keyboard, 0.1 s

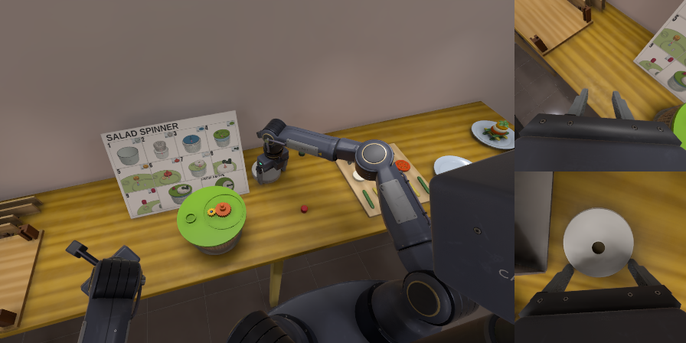R 39 818 658, -1 100 2, 82 0 58, 103. L -380 655 237, -53 76 37, 57 0 82, 45. Base. Camera 840, -2 77 64, 100 2 0

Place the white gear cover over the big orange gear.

-
